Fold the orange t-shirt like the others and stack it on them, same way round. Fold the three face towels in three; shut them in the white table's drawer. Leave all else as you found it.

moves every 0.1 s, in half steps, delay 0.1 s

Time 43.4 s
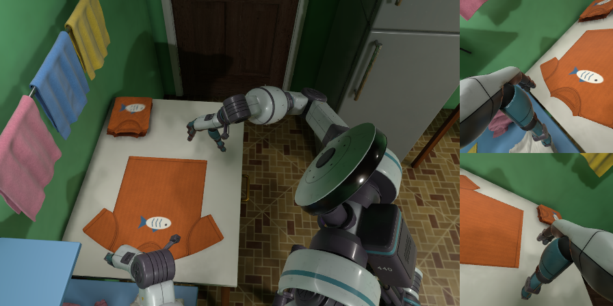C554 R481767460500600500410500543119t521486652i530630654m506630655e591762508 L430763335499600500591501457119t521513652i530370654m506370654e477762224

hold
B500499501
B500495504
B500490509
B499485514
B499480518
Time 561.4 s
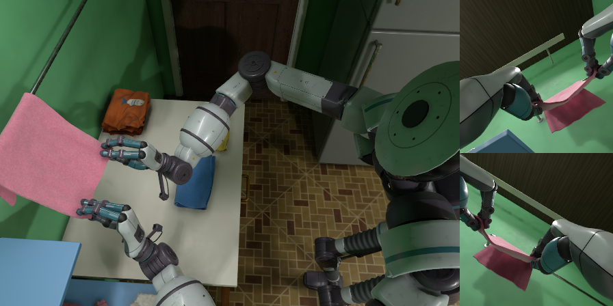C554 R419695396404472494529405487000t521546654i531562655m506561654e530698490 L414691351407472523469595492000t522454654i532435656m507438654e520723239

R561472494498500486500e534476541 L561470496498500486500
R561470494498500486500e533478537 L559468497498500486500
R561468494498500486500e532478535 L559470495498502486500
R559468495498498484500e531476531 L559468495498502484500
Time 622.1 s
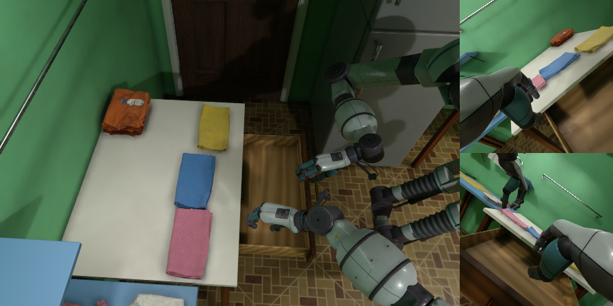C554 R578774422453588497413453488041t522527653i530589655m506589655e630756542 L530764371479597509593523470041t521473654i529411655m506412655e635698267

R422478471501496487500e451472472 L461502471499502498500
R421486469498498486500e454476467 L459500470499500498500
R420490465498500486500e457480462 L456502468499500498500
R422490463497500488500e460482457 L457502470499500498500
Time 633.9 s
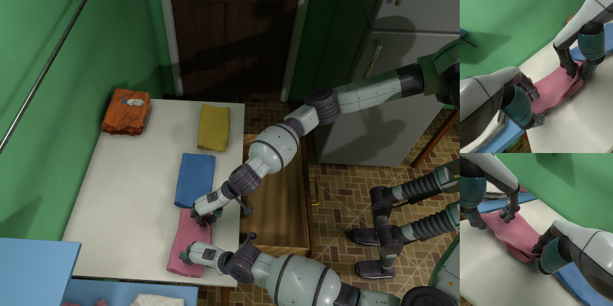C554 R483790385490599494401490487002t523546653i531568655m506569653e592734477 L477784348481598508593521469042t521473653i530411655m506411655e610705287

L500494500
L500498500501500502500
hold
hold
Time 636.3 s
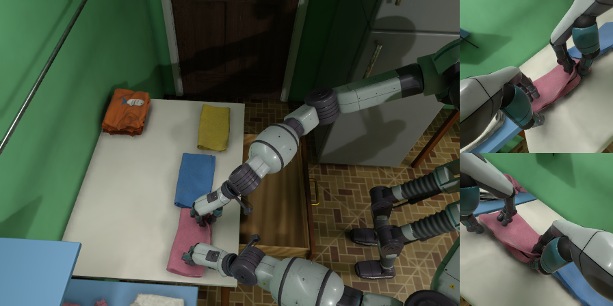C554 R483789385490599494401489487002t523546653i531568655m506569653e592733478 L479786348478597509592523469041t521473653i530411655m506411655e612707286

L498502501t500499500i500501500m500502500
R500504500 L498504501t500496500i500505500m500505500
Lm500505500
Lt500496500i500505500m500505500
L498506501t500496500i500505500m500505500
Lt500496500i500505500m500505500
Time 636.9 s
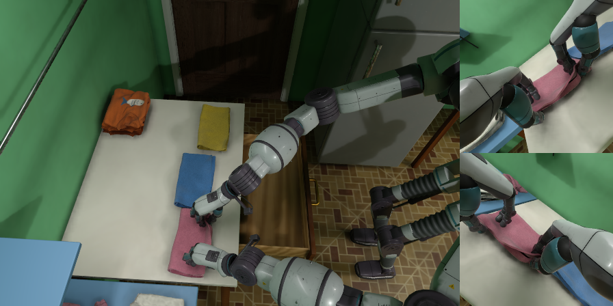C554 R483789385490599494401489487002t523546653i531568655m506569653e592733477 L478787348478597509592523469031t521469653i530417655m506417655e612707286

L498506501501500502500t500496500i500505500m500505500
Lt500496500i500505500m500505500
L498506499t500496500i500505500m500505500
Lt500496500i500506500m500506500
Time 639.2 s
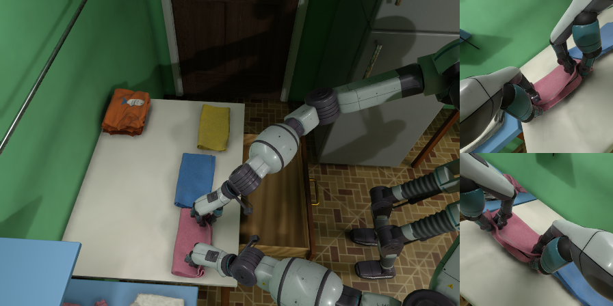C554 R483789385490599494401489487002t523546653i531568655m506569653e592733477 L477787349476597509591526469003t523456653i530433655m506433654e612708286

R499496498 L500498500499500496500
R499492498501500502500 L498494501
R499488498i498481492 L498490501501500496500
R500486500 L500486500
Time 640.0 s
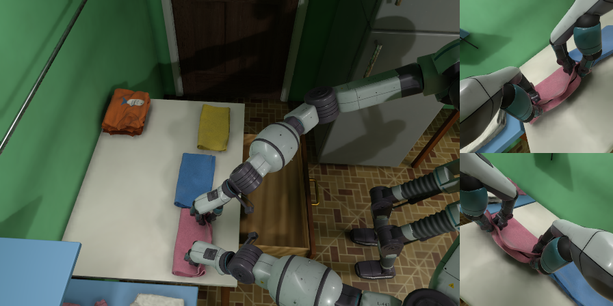C554 R483785385488599494402488487002t523546653i531568655m506569653e592732478 L478783349480598509592522469002t523456653i530433655m506433654e611706286

R499490498501500502500 L498488501499500498500
R500492500 L500492500
L501496502
hold
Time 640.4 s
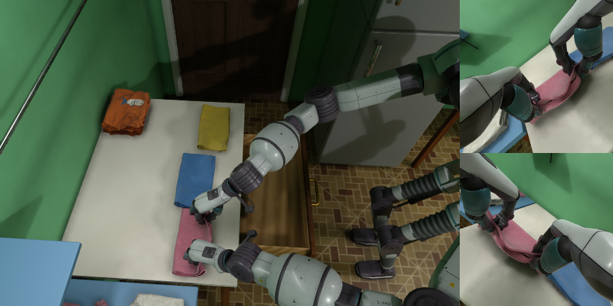C554 R482783384488599494402487487002t523546653i531568655m506569653e591732479 L477781349482598509593520469002t523456653i530433655m506433654e611705286

L500500500
hold
hold
R500496500 L500496500
R500494500 L498492501499500498500
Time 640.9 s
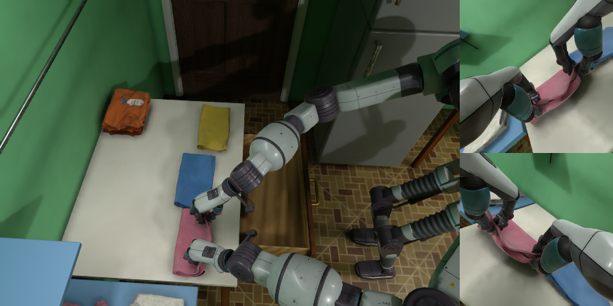C554 R482783385488599494402487487002t523546653i531568655m506569653e591732479 L477781349482598509593520469002t523456653i530433655m506433654e611705286

R498488499 L498488501
R498486499500498500500 L498484501501500498500
R498482499 L498482501501500498500
R500484500 L498480501499500498500
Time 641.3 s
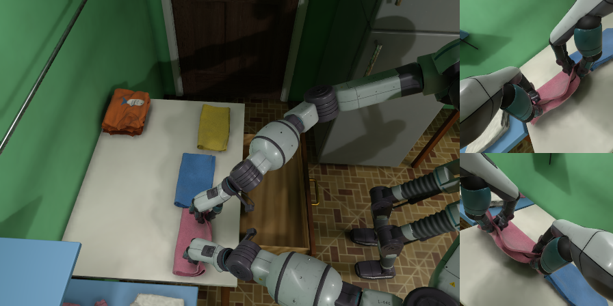C554 R482780384487599494402487486002t523546653i531568655m506569653e591730479 L477778349483598509593519469002t523456653i530433655m506433654e610704286

R498482501 L496480501499500496500
R498484501 L496482501e493486504
R498486501 L498486501
R500492500 L500492500
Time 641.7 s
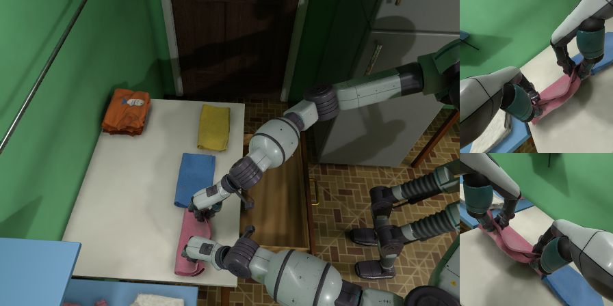C554 R482777384488599494402487486002t523546653i531568655m506569653e590729479 L477774349485598509593517469002t523456653i530433655m506433654e609701287

R500496500 L500496500
R499498498
hold
hold
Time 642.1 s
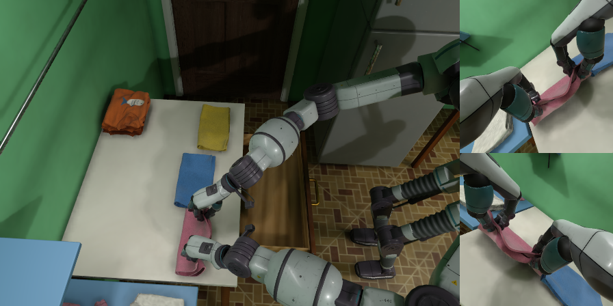C554 R481776384488599494402487486002t523546653i531568655m506569653e590729479 L477773349485599509594517469002t523456653i530433655m506433654e609701287

hold
R502488501501500502500e496492509 L502488499
R504478501499500504500e495490514 L504476499
R511464501499502504500 L510464499
R519458501501502504500 L517458502
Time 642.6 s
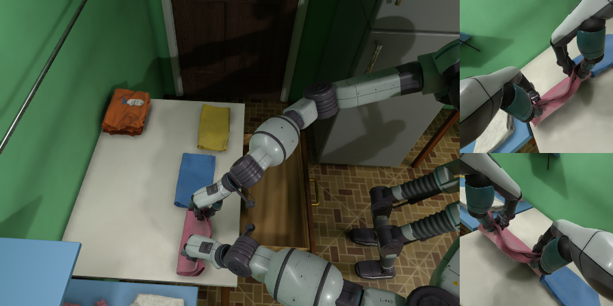C554 R482773384486599494402485486002t523546653i531568655m506569653e590727481 L477770349485598509593517469002t523456653i530433655m506433654e610699286

R531458500502500506500 L529458501
R539462500 L540458502
R549470504501500504500 L549466504501500502500
R552474507501500504500e504504538 L552474507501500504500e539484467
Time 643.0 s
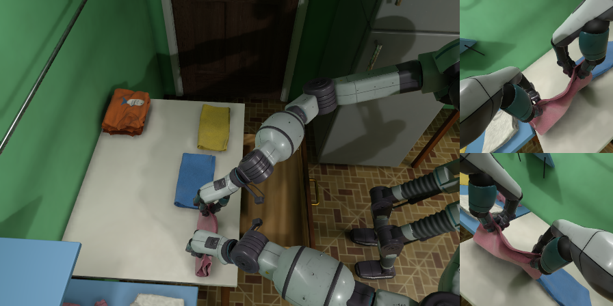C554 R487765385482598495403482487002t523546653i531568655m506569653e590727485 L482763349485598509594517469002t523456653i530433655m506433654e614697282

R556484508m500493497e506506540 L556484510501500504500e537488469
R555488512501500502500e508508539 L556488514e536492472
R555496519e511512543 L555492520501500502500e531498477
R552498525501500502500 L552496525501500502500e528500480
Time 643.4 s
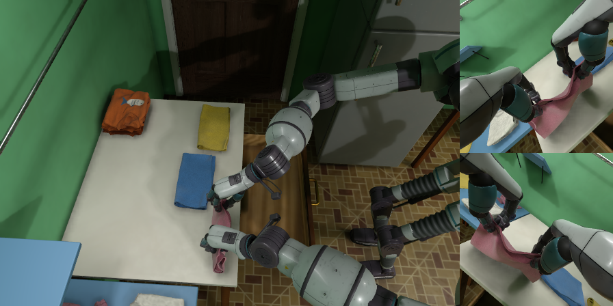C554 R499761386479598495403479487002t522546653i531569655m506569653e591729494 L494758351482598509593520469002t523456653i530433655m506433654e622695275

R550498532 L549498530e524500483
R549498535 L548498533501502502500
R545500536502500499500 L547498537
R545502536 L547500537500500500500
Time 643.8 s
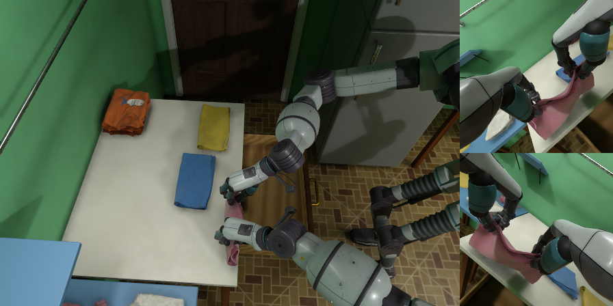C554 R509760393477597495404477487002t522546653i531569655m506569653e594732503 L504757357480597509592522469002t523456653i530433655m506433654e627695271

R545502538500500500500 L545500538500500500500
R546502540500500500500 L545500538501500502500
R546504540501500502500e521506548 L545502538
R545504538 L543504538501500502500
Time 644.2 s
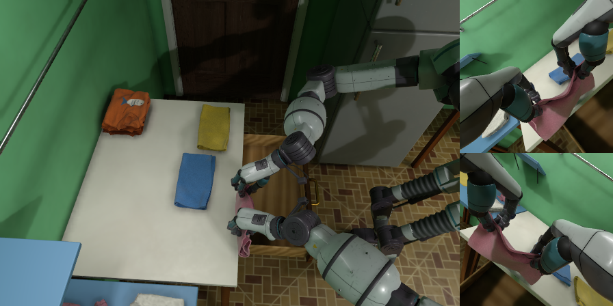C554 R519760400476597495404476487002t522546653i531569655m506569654e599735513 L514757365478597509592523469002t523456653i530433655m506433654e630696270

R543510538 L543508538
R541514539502500499500 L542514541
R539516539502500501500 L540514541501500502500e495504503
R539516539 L540516541e495506503
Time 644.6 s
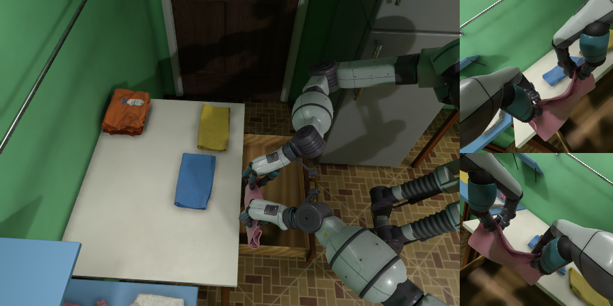C554 R529762409475597495404474487002t522547653i531569655m506569654e605738525 L524759375477597509592525470002t523456653i530433655m506433654e630698270

R536518540 L537516538
R530514535501500502500e525504541 L533516537499502502500
R524514529e521502534 L524514529
R518512520 L518510522
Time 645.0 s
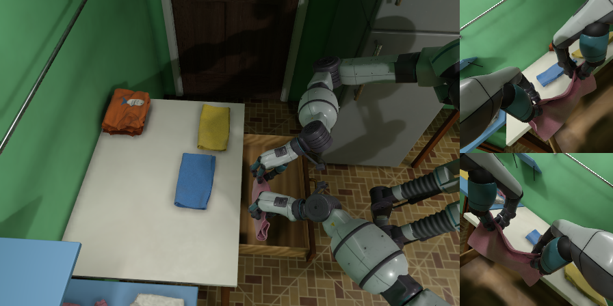C554 R535764417473596495405473487002t522547653i531569655m506569654e610739532 L531762381476597509592526469002t523456653i530433655m506433654e629700271

R509506512 L509506510
hold
hold
hold
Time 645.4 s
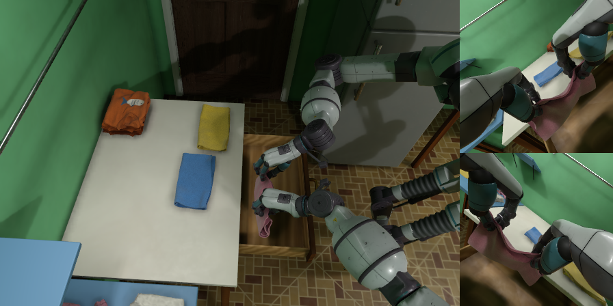C554 R538766420473596495405473487002t522547653i531569655m506569654e612739535 L533764384475596509591526469002t523456653i530433655m506433654e628702272

hold
hold
R500498500
hold
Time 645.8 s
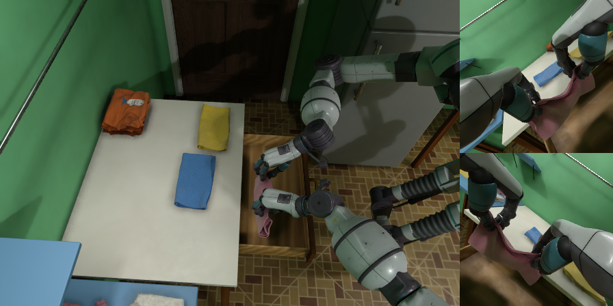C554 R538766420473596496405473487002t522547653i531569655m506569654e612739535 L533764384475596509591526469002t523456653i530433655m506433654e628702272

hold
hold
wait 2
R498506501 L498506501
R494512502501500502500 L494512502501500502500
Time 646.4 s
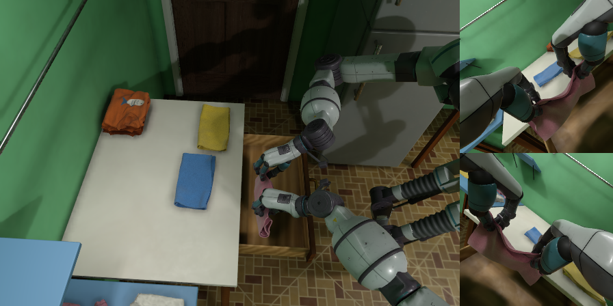C554 R538766420473596496405473487002t522547653i531569655m506569654e612739535 L533764384475596509591526469002t523456653i530433655m506433654e628702272

R490518501 L492518500
R488522501499500502500 L488522501501500504500
R488528501499498502500 L486528502
R488532501 L488532501501500504500
